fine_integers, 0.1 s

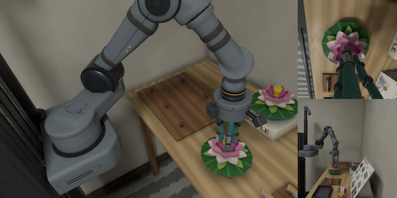R 471 -156 109, 0 1 -100, 64 77 1, 27. Base. Camera 107 -494 699, 27 73 -62, 88 -45 -15
47090,-15638,10908,-10708,-29523,-110,2710,0,0,0

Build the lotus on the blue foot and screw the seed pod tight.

47233,-15517,10817,-10856,-29400,-144,34,-4,1,0
